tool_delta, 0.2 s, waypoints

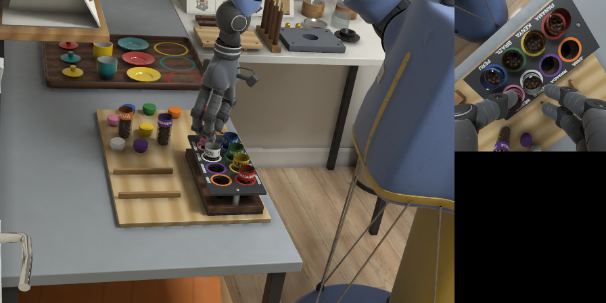R 76 817 1545, -4 100 -6, -48 -8 -87, 37, tips 0 -30 176, 15 29 178, -15 29 178. Base. Camera 960, 7 49 87, 99 -13 0

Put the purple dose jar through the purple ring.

R456485491500500500502t500499500m500501500 B500500500
